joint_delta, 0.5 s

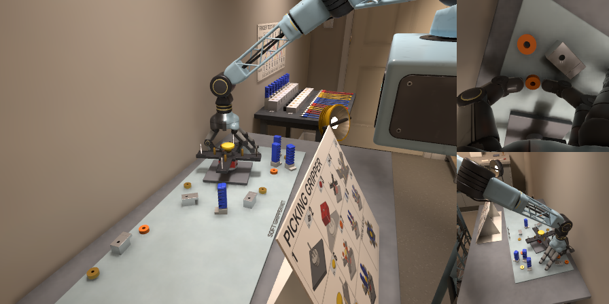R joints 62 88 51 81 -80 51 166, 689 -381 12, 1 0 -100, -88 -47 -1, 29, tips 0 -28 158, 30 125 157, 0 25 159, -30 122 159. Torso joints 693. Camera 173 515 505, 44 -79 -43, -88 -47 -4

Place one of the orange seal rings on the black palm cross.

R500501499500498498501487t500506501i500500500m500492501r500503497
